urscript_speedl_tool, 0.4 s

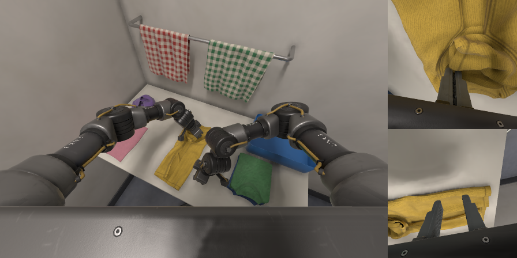R 17 657 202, -28 95 13, -42 0 -91, 33. L 30 721 444, 38 92 11, -59 14 80, 2. Base. Head 0 56. Camera 758, 0 83 56, 100 0 0

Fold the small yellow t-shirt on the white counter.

speedl(in_tool([0.000, 0.000, 0.000, 0.00, 0.00, 0.00]), a=5) # right
rq_move(178) # right
speedl(in_tool([0.000, 0.000, 0.001, 0.01, 0.00, 0.02]), a=5) # left
rq_move(185) # left
set_base([0.000, 0.000, 0.000])
set_head([0.00, 0.00])
